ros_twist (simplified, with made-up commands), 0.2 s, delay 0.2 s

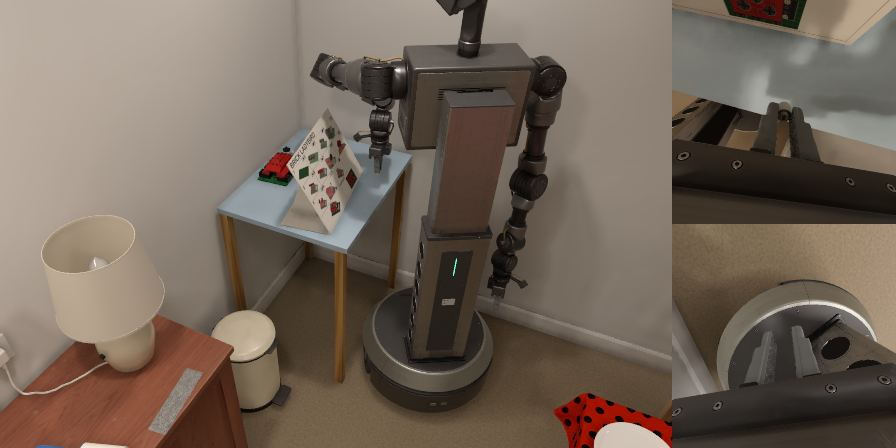R -71 -235 451, -16 0 -99, -89 43 15, 20. L 272 212 879, 1 0 -100, 91 -41 1, 14. Base. Camera -1472 482 2042, 77 -5 -63, -6 -100 0

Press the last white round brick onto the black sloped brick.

right_twist: {linear: {x: 0.000, y: 0.000, z: 0.000}, angular: {x: 0.00, y: 0.00, z: 0.00}}
right_gripper: {position: 0.020}
left_twist: {linear: {x: 0.271, y: -0.036, z: 0.002}, angular: {x: 0.00, y: 0.00, z: 0.00}}
left_gripper: {position: 0.007}
cmd_vel: {linear: {x: 0.000, y: 0.000}, angular: {z: 0.00}}
